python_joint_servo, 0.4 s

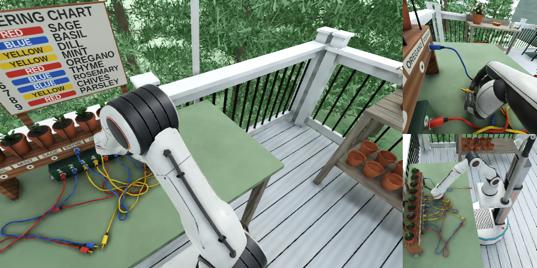R joints -15 33 104 -69 79 151, 620 -43 14, 37 -23 -90, -52 -85 0, 0, tips 24 59 154, 25 86 156, 9 64 89, -15 61 79, -31 60 71. Torso joints 471. Base. Head -33 44. Camera 11 112 721, 61 -39 -69, -54 -84 0
arm.servo_j([-0.262, 0.581, 1.813, -1.203, 1.374, 2.644])
arm.gripper.move(0.000)
arm.move_thumb(0.024, 0.059, 0.154)
arm.move_index(0.025, 0.086, 0.156)
arm.move_middle(0.009, 0.064, 0.089)
arm.move_ring(-0.015, 0.061, 0.079)
arm.move_little(-0.031, 0.060, 0.071)
torso.move(0.471)
base.move(0.000, 0.000, 0.000)
head.move(-0.571, 0.766)

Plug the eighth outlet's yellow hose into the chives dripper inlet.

arm.servo_j([-0.265, 0.546, 1.815, -1.204, 1.402, 2.605])
arm.move_thumb(0.026, 0.068, 0.149)
arm.move_index(0.027, 0.078, 0.152)
arm.move_middle(0.009, 0.065, 0.089)
arm.move_ring(-0.015, 0.062, 0.078)
arm.move_little(-0.031, 0.060, 0.072)
